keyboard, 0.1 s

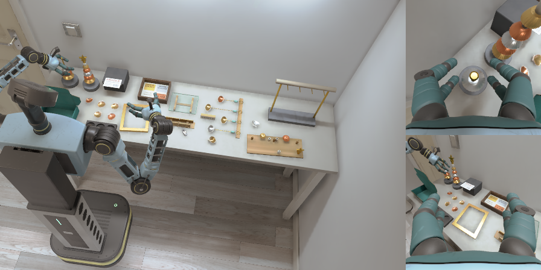R -191 1335 1006, -46 34 82, 87 0 49, 112, tips 19 -66 131, 19 66 131, -19 66 131, -19 -66 131. L -644 1487 1344, 54 76 37, 57 0 -82, 55, tips 19 36 131, 19 -36 131, -19 -36 131, -19 36 131. Base. Camera 1608, 5 85 53, 100 -6 0

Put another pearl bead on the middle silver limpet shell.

L> a9 r2 s6 z2
